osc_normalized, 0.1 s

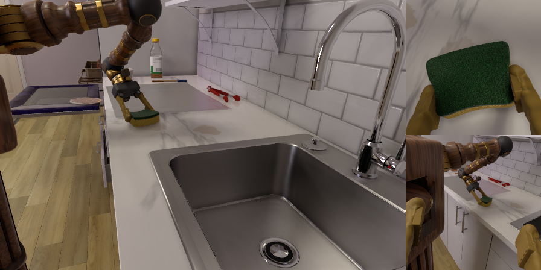R 352 -97 1198, -40 91 -7, 91 39 -17, 100. L 174 503 940, 76 -9 -64, -12 -99 0, 73. Camera 858 -35 1210, -57 73 -37, 78 62 4

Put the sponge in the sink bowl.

[0.000, 0.000, 0.000, 0.000, 0.000, 0.000, -1.00, 0.058, -0.002, 0.018, -0.002, 0.001, 0.020, -0.45]
